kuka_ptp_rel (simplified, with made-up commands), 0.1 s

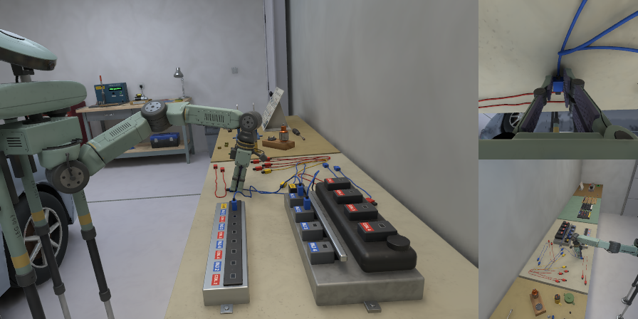R joints -59 115 110 69 55 98 -16, 720 266 23, -27 -6 -96, 22 -97 0, 18. Torso joints 591. Base. Camera 1068 -760 447, -29 91 -29, 96 28 -8

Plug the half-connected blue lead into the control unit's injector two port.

PTP_REL {A1 -0.08, A2 0.00, A3 0.00, A4 -0.03, A5 0.03, A6 0.01, A7 0.10}
GRIP(0.0)
